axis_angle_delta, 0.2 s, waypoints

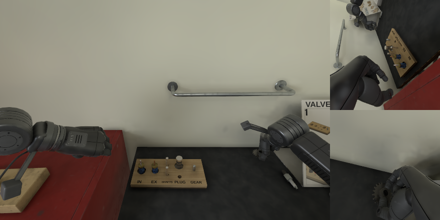R 661 -291 43, 0 0 -100, 94 -33 0, 10, tips 18 29 107, 18 63 108, 6 45 63, -10 42 56, -22 42 51. L 470 263 167, 56 12 -82, -21 98 0, 9, tips 15 -30 124, 15 -64 126, 7 -44 74, -10 -40 66, -21 -39 60. Base. Head 9 20. Camera 165 14 501, 87 14 -48, 15 -99 -2

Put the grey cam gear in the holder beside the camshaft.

right position: -1.0 2.9 0.3; rotation: 0.07 0.03 1.00 4.2; gripper: 0.0; thumb: -0.1 0.3 -0.2; index: 0.1 -0.6 -0.3; middle: 0.0 0.0 0.0; ring: 0.0 0.0 0.0; little: 0.0 0.0 0.0
left position: 0.0 0.0 0.0; gripper: 0.9; thumb: 0.0 0.0 0.0; index: 0.0 0.0 -0.1; middle: 0.0 0.0 0.0; ring: 0.0 0.0 0.0; little: 0.0 0.0 0.0
